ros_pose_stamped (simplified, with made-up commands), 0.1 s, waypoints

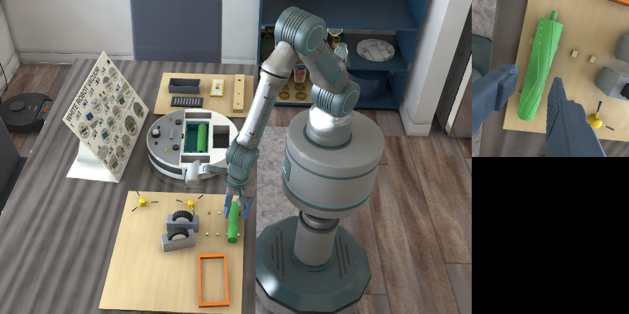R 356 330 826, 15 -1 -99, 99 -1 15, 41. Base. Camera 338 1475 2103, 0 -74 -67, -100 -2 2
pose: {position: {x: 0.3558, y: 0.3296, z: 0.8256}, orientation: {x: 0.710, y: 0.700, z: 0.052, w: 0.055}}
gripper: {position: 0.0407}
base: {forward: 0.0000, left: 0.0000, turn_left: 0.000}

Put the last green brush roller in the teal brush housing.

pose: {position: {x: 0.3566, y: 0.3288, z: 0.7959}, orientation: {x: 0.710, y: 0.700, z: 0.052, w: 0.055}}
base: {forward: 0.0001, left: 0.0007, turn_left: 0.000}
